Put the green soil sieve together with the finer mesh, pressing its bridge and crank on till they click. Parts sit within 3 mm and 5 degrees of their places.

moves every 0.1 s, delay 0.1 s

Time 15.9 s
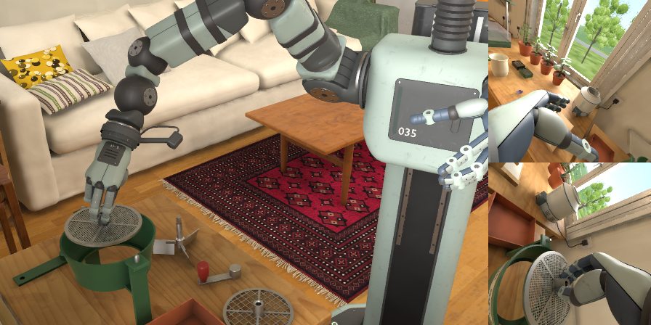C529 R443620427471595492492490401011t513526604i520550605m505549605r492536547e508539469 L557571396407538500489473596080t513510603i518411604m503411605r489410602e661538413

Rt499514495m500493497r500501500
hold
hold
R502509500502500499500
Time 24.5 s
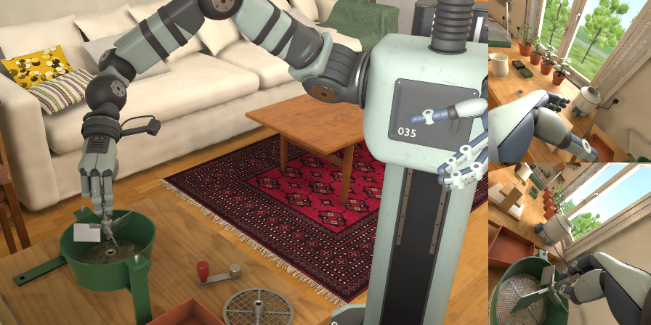C529 R443618428497596471509471405003t513529604i521546605m505545605r492536547e488544491 L557571396407538500489473596080t513510603i518411604m503411605r489410602e661538413

hold
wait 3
R502500500500501500500
R501502500501501500500
R501503500502502499500
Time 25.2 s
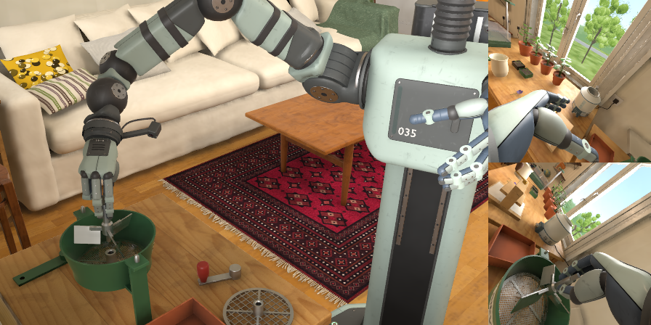C529 R443619428496596471508471404003t513529604i521546605m505545605r492536547e488545490 L557571396407538500489473596080t513510603i518411604m503411605r489410602e661538413

R501503500502502499500
R501504500502502499500
R500504500502502499500t503513495i497491496m499496498
R501504499502502499500
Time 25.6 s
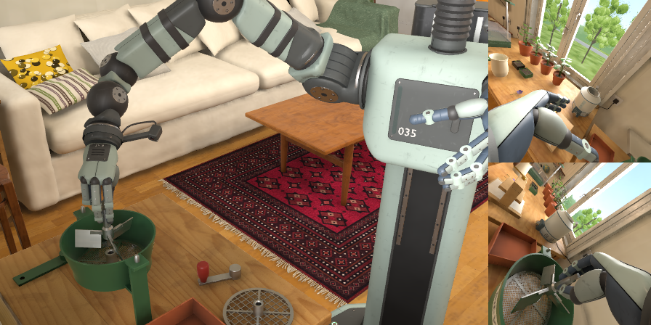C529 R443622428497597474505474403003t513529604i521546605m505545605r492536547e488545489 L557572396407538500489473596080t513510603i518411604m503411605r489410602e661538413

R501504500
R501504500500501500500
R501503501500501500500
R502504501
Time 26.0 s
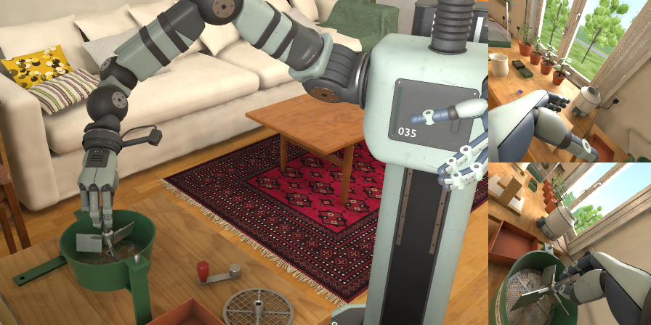C529 R443624428497597476503476403003t513529604i520546605m505544605r492536547e488546488 L557572396407538500489473596080t513510603i518411604m503411605r489410602e661538413

R501504501
R501504500
R501504500
R502504501
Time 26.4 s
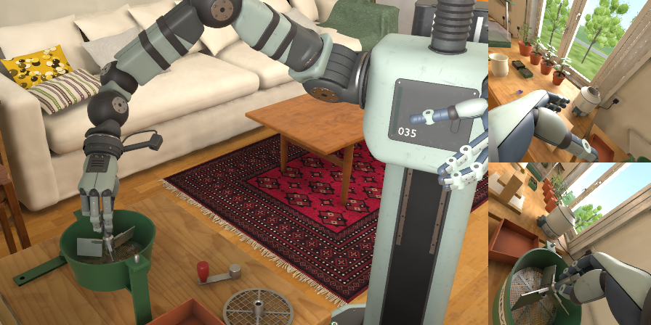C529 R443626428497597476502476403003t513529604i520546605m505544605r492536547e487547487 L557571396407538500489473596080t513510603i518411604m503411605r489410602e661538413

R502503501
R501503501
R501504500
R501503500
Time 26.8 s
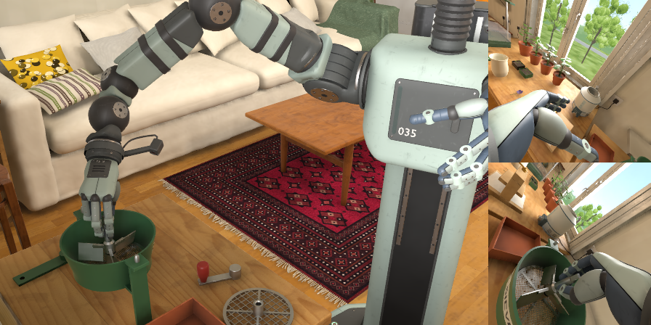C529 R443629428497597476502476403003t513529604i520546605m505544605r492536547e486548487 L557571396407538500489473596080t513510603i518411604m503411605r489410602e661538413

hold
Ri497489496m500498499
hold
hold
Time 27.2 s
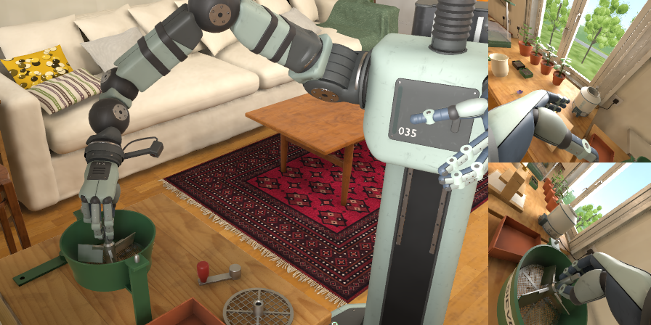C529 R443629428497597476502476403003t513530604i520547605m505544605r492536547e486549487 L557571396407538500489473596080t513510603i518411604m503411605r489410602e661538413

Rt501507499i499494498m500499500
R501499501t501500500i501500500m500499500
Rt500499500m500501500
Ri500501499
Rt500499499m500501499
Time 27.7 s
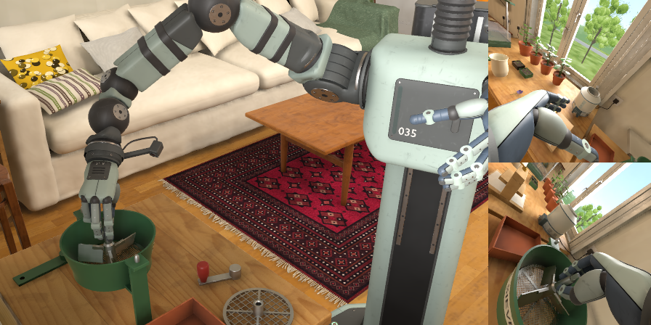C529 R443629428497597476502476403006t513528604i520548606m505545605r492536547e486549487 L557572396407538500489473596080t513510603i518411604m503411605r489410602e661538413

Ri500501500m500502500
R502497500t500495500i500505500m500506500
R502488500t500492500i500511499m500514500r500499504
R502477501t500498501i500503500m500506501r500498505
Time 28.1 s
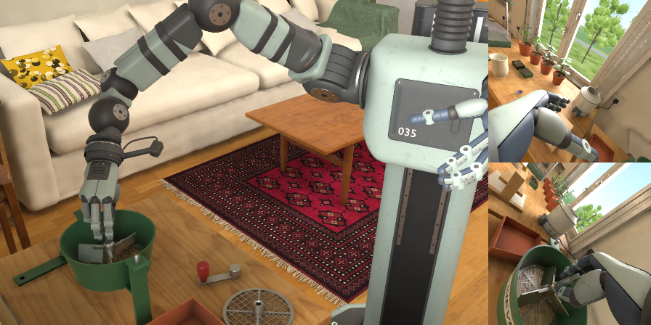C529 R443629428497597476502476403010t513527604i520550606m505547605r492536547e486549487 L557572396407538500489473596080t513510603i518411604m503411605r489410602e661538413

R501470502500501500500t500497500i500503500m501505500r500498505
R497470505501503500500t500497500i500502500m501502500r500499504
R486481515502509500500t500493500i500506500m500506500r500500503
R476494525504515499500t500498500i500502500m500502500
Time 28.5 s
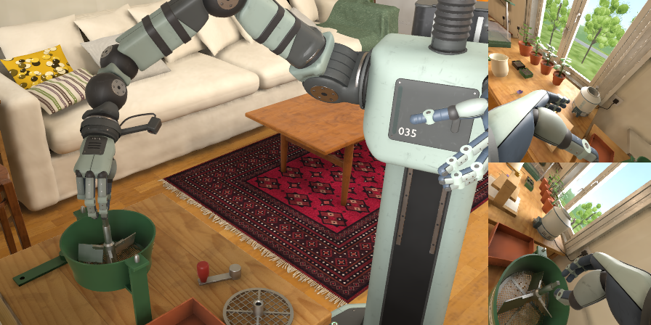C529 R441617429496597477499477403024t513521604i520557605m505557605r492533553e490543489 L557571396407537500489473596080t513510603i518411604m503411605r489410602e661538413

R471506530505517498500t500496500i500503500m500504500r500500502
R469512531505518499500m500502500r500500501
R470517530505518499500t500495500i500505500m500505500
R472520529505518499500t500498500i500502500m500502500
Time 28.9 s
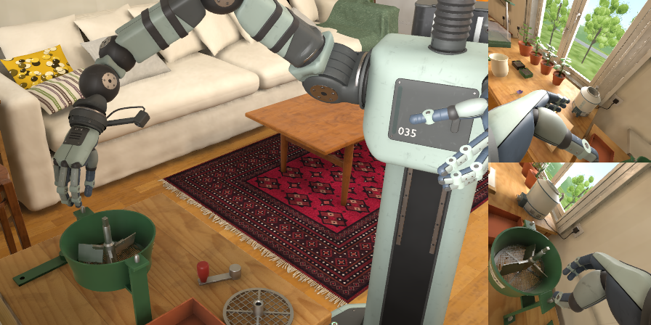C529 R430619441494599484476483404031t513517604i520560605m505561605r492534555e489542492 L557571396407538500489473596080t513510603i518411604m503411605r489410602e661538413

R474524527505518499500t500496500i500505500m500504500
R476526524505518499500t500499500i500502500m500502500
R479530521505517499500t500496500i500505500m500504500
R483531518504516499500t500499500i500501500m500502500
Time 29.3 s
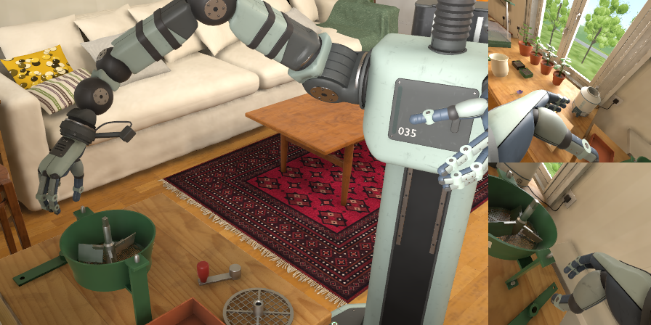C529 R416632454493600495448492415039t513513604i520565605m505565605r492534555e485547492 L557571396407538500489473596080t513510603i518411604m503411605r489410602e661538413

R488531513504515500500t500497500i500503500m500503500
R493528508503513500500t500499500i500501500m500501500
R498523504502509500500t500497500i500503500m500502500
R500518502502506500500m500502500
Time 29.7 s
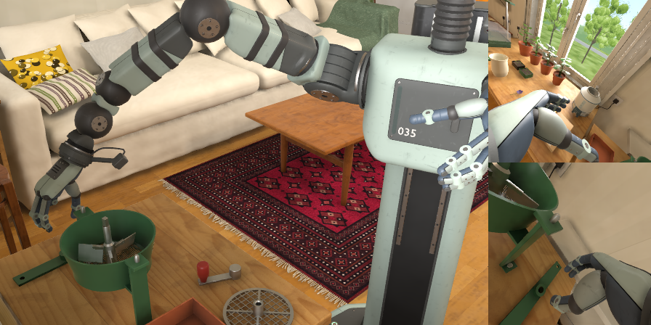C529 R411645459494600501432497427044t512511604i520568605m505568605r492534555e482554489 L557572396407538500489473596080t513510603i518411604m503411605r489410602e661538413

R501513501
R501507500
R501503500500500500500
hold
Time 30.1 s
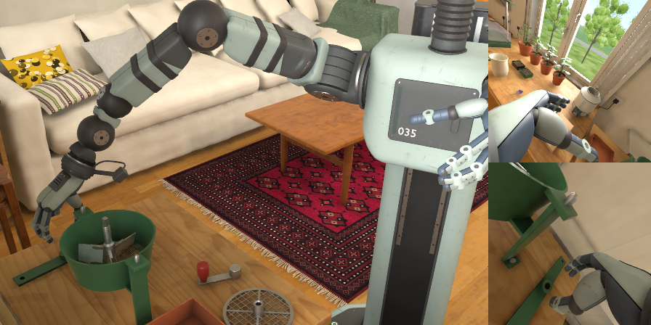C529 R411651459494600503429498430048t512509604i520569605m505569605r492534555e481558487 L557571396407538500489473596080t513510603i518411604m503411605r489410602e661538413

hold
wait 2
R501507500t500503500i500499500m500499500
R501516500t500507500i499497500m500497500r500500499
R500521500t500502500i500498500m500499500r500501500
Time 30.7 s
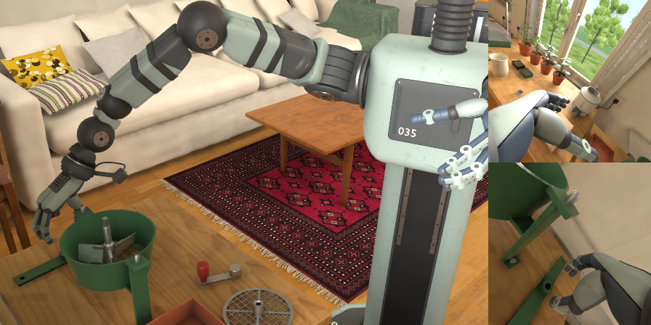C529 R411652459494600503429498430048t512509604i520569605m505569605r492534555e480559486 L557571396407538500489473596080t513510603i518411604m503411605r489410602e661538413

R500521499500500499500t500504500i500496500m500496500r500500501
R501517500t500504500i500495500m500495500r500500501
R502511501i500495500m500495500
R501504500t500503500i500495500m500495500
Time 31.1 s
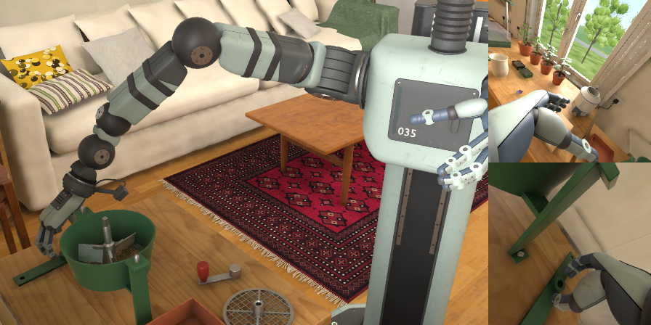C529 R411661458496600503429499430038t513515604i520565605m505565605r492534556e478566486 L557572396407538500489473596080t513510603i518411604m503411605r489410602e661538413

Rt500503500i500495500m500495500
Rt500503500i500495500m500495500
R502499501t500503500i500495500m500495500
Rt500503500i500495500m500495500
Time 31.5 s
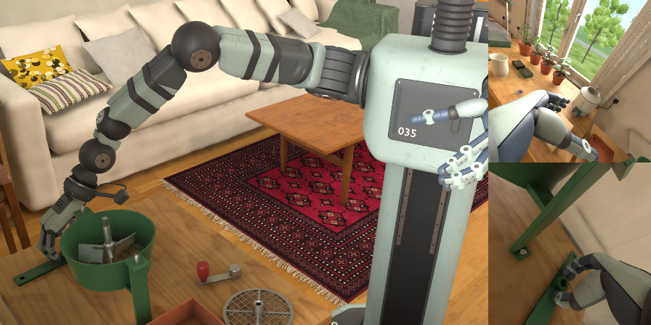C529 R410663458495600503429499430029t513518604i520560605m505560605r492534556e478567486 L557571396407538500489473596080t513510603i518411604m503411605r489410602e661538413

Rt500503500i500495500m500495500
Rt500504500i500495500m500495500
Rt500504500i500499500m500495500
Rt500501500i500499500m500499500
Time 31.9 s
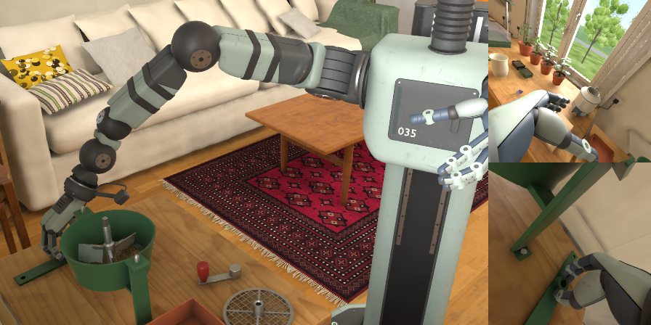C529 R411663458495600503429499430020t513521604i520554606m505554605r492534556e478567486 L557571396407538500489473596080t513510603i518411604m503411605r489410602e661538413

Rt501507498i499496498m500497498r500500498
Rt501512497i499493498m500495497
Rt501510498i499495499m500496498r500500497
Ri499494499m500495498
